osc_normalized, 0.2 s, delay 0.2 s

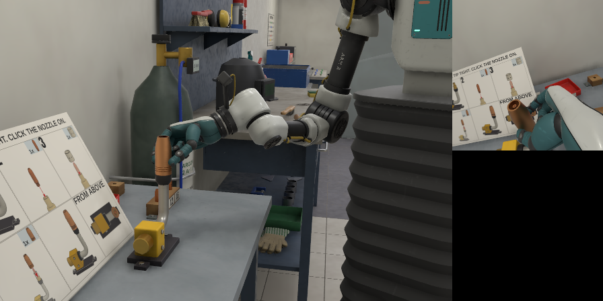R 482 -378 999, 82 15 -56, 17 -99 -1, 14, tips 16 28 123, 15 69 125, 7 45 63, -10 43 56, -22 42 51. Base. Camera 1182 363 1256, -75 -62 -23, -64 77 2

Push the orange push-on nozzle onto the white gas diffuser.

[0.000, 0.000, 0.000, 0.000, 0.000, 0.000, 0.97, -0.028, -0.239, 0.104, -0.045, 0.261, 0.122, 0.000, 0.000, 0.000, 0.000, 0.000, 0.000, 0.000, 0.000, 0.000, 0.000, 0.000, 0.000]
